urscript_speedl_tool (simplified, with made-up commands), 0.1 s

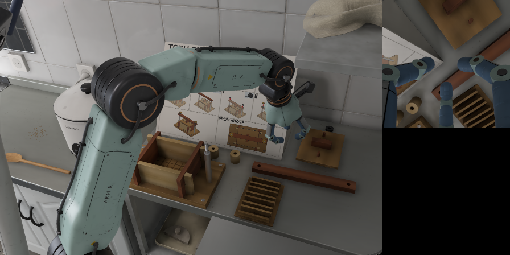R 208 657 765, 26 94 21, -2 23 -97, 35, tips 0 -26 147, 22 13 146, -22 13 146. Base. Camera 774, -5 63 78, 100 9 0

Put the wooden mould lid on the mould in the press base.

speedl(in_tool([0.159, -0.044, 0.126, -0.10, 0.05, 0.62]), a=5)
rq_move(193)
set_thumb([0.000, 0.000, 0.000])
set_index([0.000, 0.000, 0.000])
set_middle([0.000, 0.000, 0.000])
set_base([0.000, 0.000, 0.00])
